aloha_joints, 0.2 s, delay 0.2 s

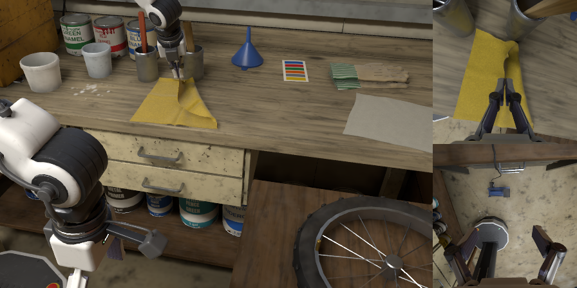R joints 125 0 68 0 -57 0, 679 -248 119, 0 0 -100, 0 -100 0, 96. L joints 134 23 93 -54 -46 129, 572 479 89, 1 35 -94, 96 25 10, 2. Torso joints 658. Camera 910 -545 619, -17 79 -59, 98 21 0
[2.347, 0.405, 1.625, -0.945, -0.799, 2.255, 0.02, 2.185, -0.001, 1.179, -0.002, -1.003, 0.003, 1.00, 0.658]

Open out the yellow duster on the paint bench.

[2.243, 0.352, 1.409, -1.019, -0.825, 2.364, 0.05, 2.186, -0.001, 1.181, -0.002, -1.002, 0.003, 1.00, 0.658]
